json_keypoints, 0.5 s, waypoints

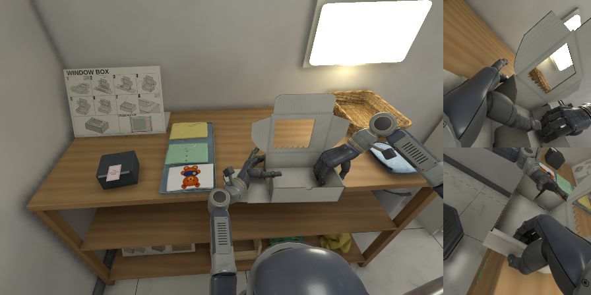R 486 -93 814, -14 -1 -99, 8 100 -2, 29, tips 15 26 123, 21 70 125, 4 71 125, -12 72 121, -27 70 109. L 547 97 840, 7 -100 2, -100 -7 4, 96, tips 30 6 124, 27 -143 97, 3 -106 127, -14 -121 116, -17 -32 72. Base. Camera 11 299 1400, 76 -3 -65, -6 -100 -2
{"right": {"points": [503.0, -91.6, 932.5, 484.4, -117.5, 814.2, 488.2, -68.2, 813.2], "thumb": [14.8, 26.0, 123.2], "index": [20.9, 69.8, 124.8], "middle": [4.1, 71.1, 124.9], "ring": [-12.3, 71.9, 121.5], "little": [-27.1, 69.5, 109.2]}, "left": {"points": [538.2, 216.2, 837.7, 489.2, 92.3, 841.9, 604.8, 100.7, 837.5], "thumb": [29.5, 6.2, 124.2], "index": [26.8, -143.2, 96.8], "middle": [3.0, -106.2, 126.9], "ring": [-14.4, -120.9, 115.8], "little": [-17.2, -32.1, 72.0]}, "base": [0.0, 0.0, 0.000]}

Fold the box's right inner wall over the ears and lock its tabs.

{"right": {"points": [503.3, -90.7, 929.4, 485.0, -108.9, 811.3, 487.4, -79.0, 810.1], "thumb": [15.3, 30.8, 122.8], "index": [20.9, 65.9, 124.5], "middle": [4.1, 66.4, 123.9], "ring": [-12.3, 69.4, 121.5], "little": [-27.1, 66.6, 109.2]}, "left": {"points": [535.8, 213.6, 816.0, 486.5, 90.2, 826.0, 602.1, 98.1, 821.7], "thumb": [8.9, 13.9, 121.4], "index": [26.8, -144.0, 96.0], "middle": [3.2, -104.3, 127.3], "ring": [-14.3, -120.7, 115.9], "little": [-17.1, -31.8, 71.8]}, "base": [0.1, 0.0, 0.000]}
